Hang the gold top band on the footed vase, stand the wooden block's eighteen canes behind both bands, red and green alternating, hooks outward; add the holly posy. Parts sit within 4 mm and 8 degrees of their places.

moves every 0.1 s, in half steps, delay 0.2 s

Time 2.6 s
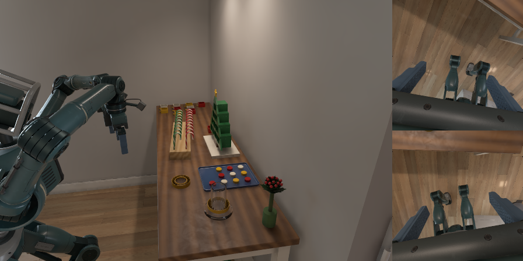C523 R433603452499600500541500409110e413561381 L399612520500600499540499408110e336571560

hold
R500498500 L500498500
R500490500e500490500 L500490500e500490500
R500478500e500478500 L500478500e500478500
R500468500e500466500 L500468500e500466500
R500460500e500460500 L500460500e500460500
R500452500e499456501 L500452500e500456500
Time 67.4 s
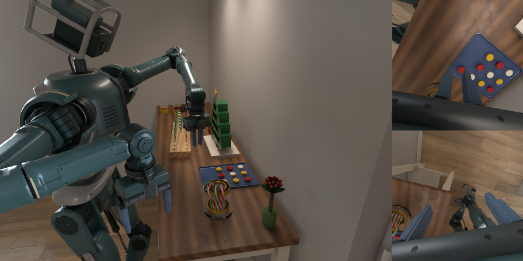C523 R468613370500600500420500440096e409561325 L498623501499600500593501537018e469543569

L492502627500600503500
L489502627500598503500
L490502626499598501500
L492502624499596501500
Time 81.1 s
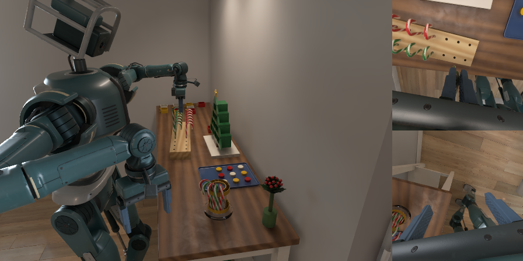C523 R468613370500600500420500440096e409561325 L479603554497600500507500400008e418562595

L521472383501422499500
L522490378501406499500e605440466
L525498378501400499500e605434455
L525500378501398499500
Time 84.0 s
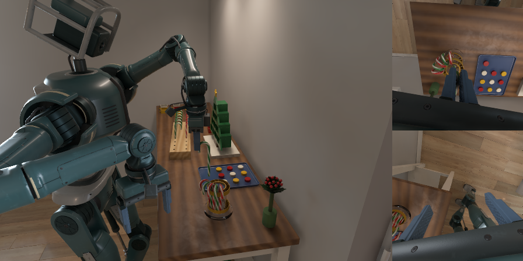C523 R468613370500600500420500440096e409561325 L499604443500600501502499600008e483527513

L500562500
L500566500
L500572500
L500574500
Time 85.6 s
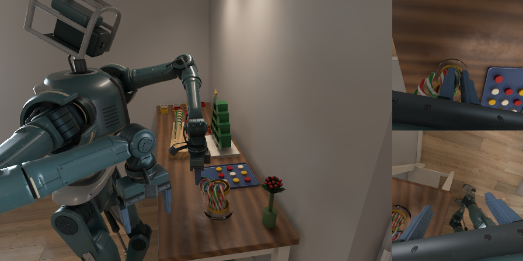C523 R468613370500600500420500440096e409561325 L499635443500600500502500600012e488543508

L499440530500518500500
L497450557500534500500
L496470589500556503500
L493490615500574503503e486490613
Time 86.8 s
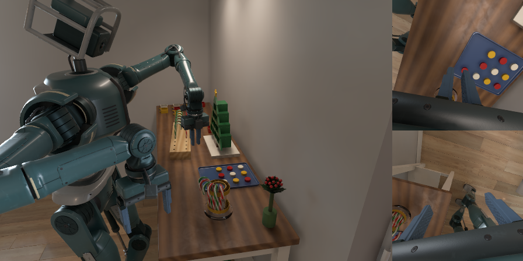C523 R468613370500600500420500440096e409561325 L496623502499600500597501525018e470540567

L493504634500584503500e397556589
L493502634501584501503e394550572
L493502634501584501500
L494502633499586501500
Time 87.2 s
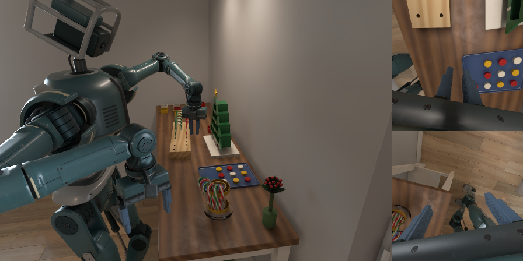C523 R468613370500600500420500440096e409561325 L495624530498600499594502466021e448551586

L494502633499586501500
L496502634499586501500
L494502633500584503500
L494504630500582503503
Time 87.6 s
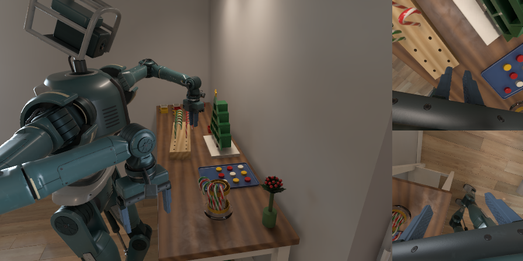C523 R468613370500600500420500440096e409561325 L494624558498600499557501418021e429560593

L494510610499570501500
L497514585500554500500
L500516548500534500500
L501514521
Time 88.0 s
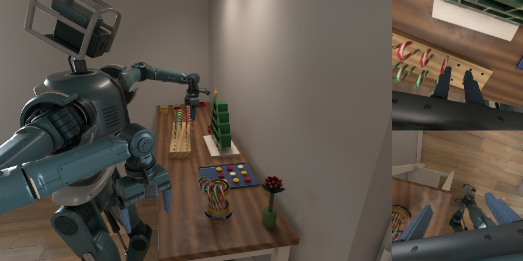C523 R468613370500600500420500440096e409561325 L493626580497600499511500401024e421563594

L501510507500504500500
hold
hold
hold
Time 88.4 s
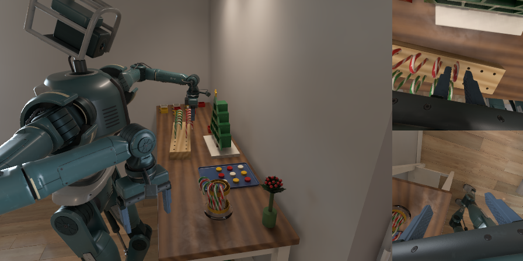C523 R468613370500600500420500440096e409561325 L493628583497600499504500400024e421564594

L501504499
L501512499
L501526499
L503534500
L500538500
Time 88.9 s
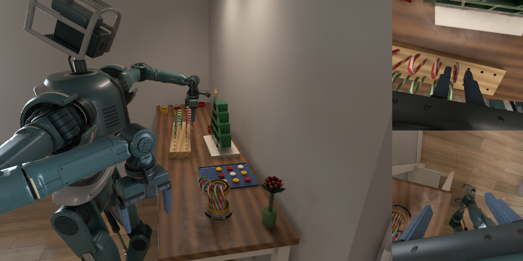C523 R468613370500600500420500440096e409561325 L493631583497600499504500400024e421563594

L500536500
L500528500
L500518500500500500484
L500510500
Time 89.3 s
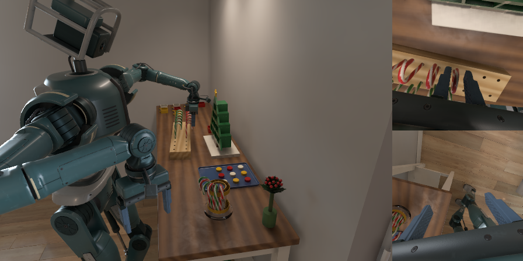C523 R468613370500600500420500440096e409561325 L493638583497600500505500400024e423563594

hold
hold
L500498500
L500490500500500500497
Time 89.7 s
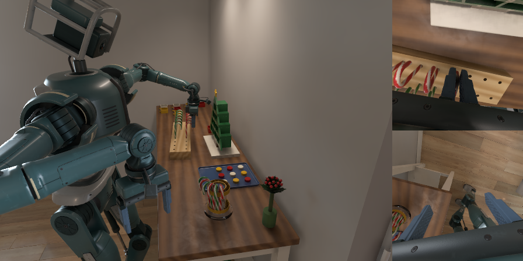C523 R468613370500600500420500440096e409561325 L493639583496600500505500400008e424563594

L500478500
L500454497
L501428493
L501406476
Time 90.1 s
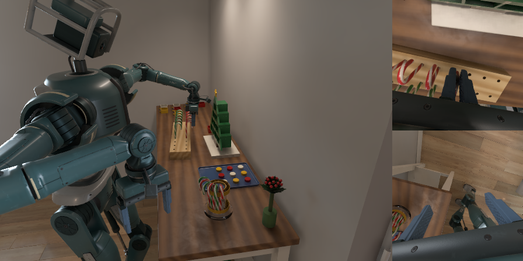C523 R468613370500600500420500440096e409561325 L493634583497600499505500400008e422563594

L503394458
L504390436500500500500
L507394422500498500500
L507404411500490500500
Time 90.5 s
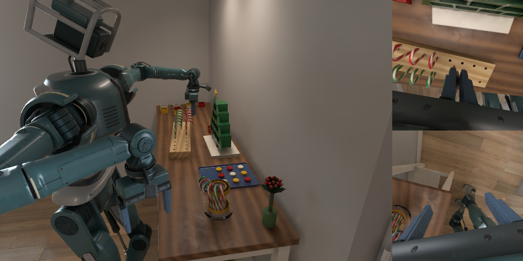C523 R468613370500600500420500440096e409561325 L494613575497600499504500400008e422562594

L507420402500476500500e548462489
L507446388500452500500e557458486
L508470378501430499500e566456479
L507492371503416500500e574456472
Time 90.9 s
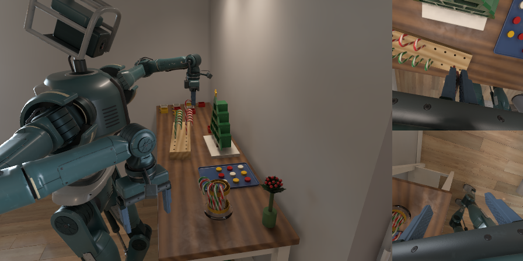C523 R468613370500600500420500440096e409561325 L495596555497600500522500402008e432555592

L510498368501410499500e579454463
L510500366500406497500e583452453
L510500363500402497500e589448439
L508502361500400497500
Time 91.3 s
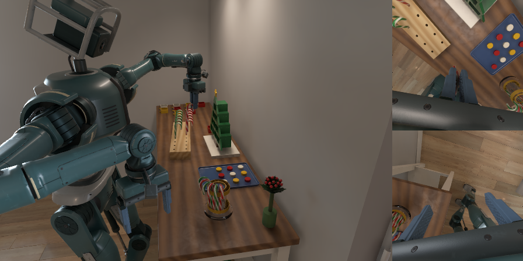C523 R468613370500600500420500440096e409561325 L496595528498600500575502433008e448545585

L508502361500400497500
L511502361500402497500e583452402
L511500361499402499500e575450391
L510500360497402497500
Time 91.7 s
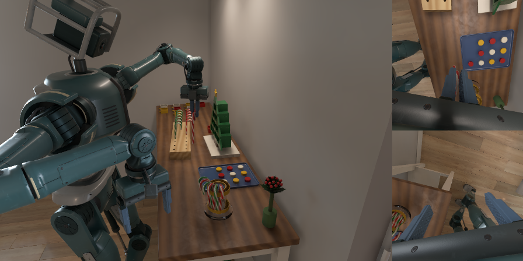C523 R468613370500600500420500440096e409561325 L497595499499600501600502498008e467535567

L511500359499400496500
L513502360499400496500
L513502363499404496500e531470367
L510506380497416497500e520478381
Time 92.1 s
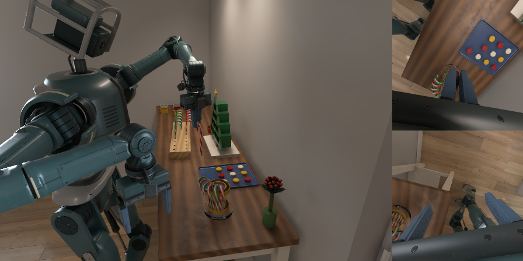C523 R468613370500600500420500440096e409561325 L498595471499600501578500563008e479527541

L508510404497432497500
L507514439499456499500
L504514470499478499500
L503510489499492499500
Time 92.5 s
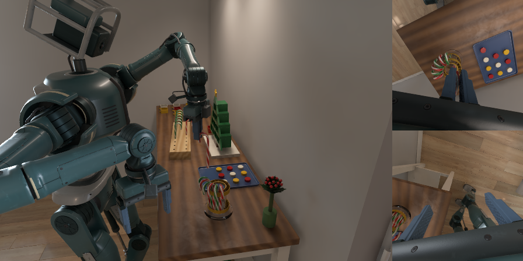C523 R468613370500600500420500440096e409561325 L499597450500600501539499592008e481524521

hold
hold
hold
L501504501
L501512501
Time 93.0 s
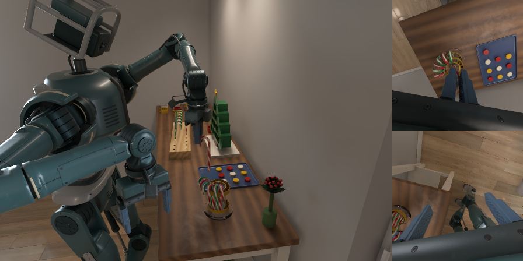C523 R468613370500600500420500440096e409561325 L500598449501600501536499593008e482524520

L501528501
L501542501
L501552501
L501556501
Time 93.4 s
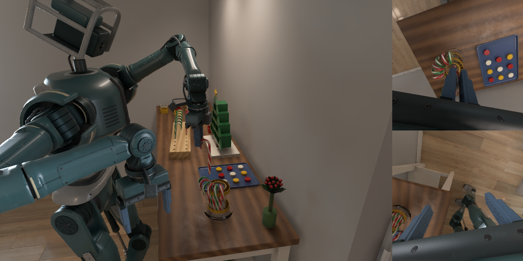C523 R468613370500600500420500440096e409561325 L500604449501600501536499593008e483527519

L500562500
L500564500
L500570500
L500572500
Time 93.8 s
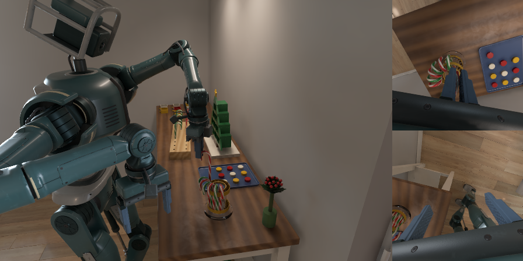C523 R468613370500600500420500440096e409561325 L500616449501600501536499593008e486532517

L500570500e510532484
L500564500e508528486
L500552500e507524487
L500538500
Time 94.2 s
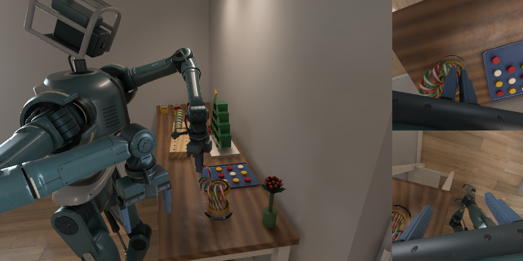C523 R468613370500600500420500440096e409561325 L500631450501600501536499593008e488540514

L500524500
L499512499499500501504
L500504500
hold
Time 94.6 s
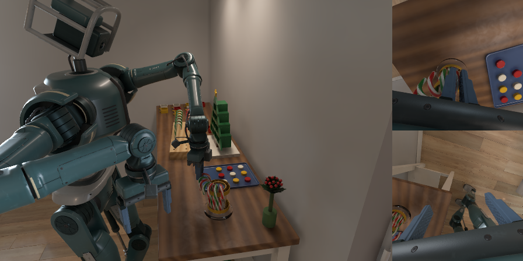C523 R468613370500600500420500440096e409561325 L500637449500600500536499593011e489543513

hold
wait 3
L500492500
L500480500
L500458503500502500500
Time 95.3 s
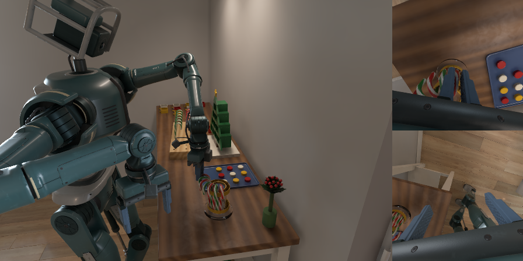C523 R468613370500600500420500440096e409561325 L500636450500600500536500593012e489543513

L497442511500506500500
L493440535500522500500
L487452566500540500500
L482474600501558501500
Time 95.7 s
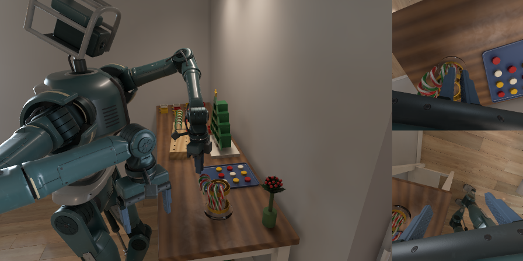C523 R468613370500600500420500440096e409561325 L500626452500600500542500591012e487537519

L476492623500572503503
L475502636500580503500e461500630
L475502639500582503500
L475502636501582501500
